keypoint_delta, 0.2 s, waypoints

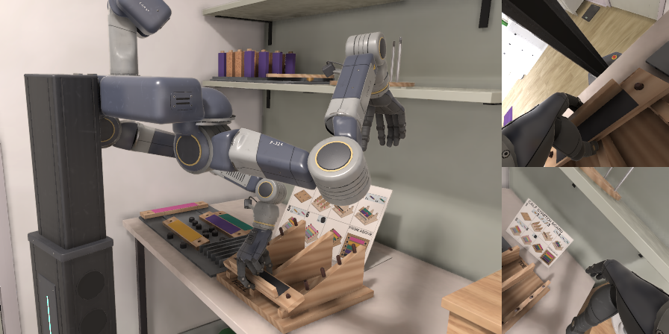R 297 151 980, 0 100 0, 66 0 75, 96, tips 15 -12 123, 21 106 124, 4 106 125, -13 107 122, -28 104 102. L 32 535 1045, 33 94 5, 78 -30 54, 49, tips 15 -13 125, 23 -77 125, 6 -77 126, -10 -43 56, -22 -41 51. Base. Camera 604, 0 21 98, 100 -2 0

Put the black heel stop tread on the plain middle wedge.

R500500500 L499500500490503492513494508t501483498i499508499m500508498r500500500l500500501 B500500500
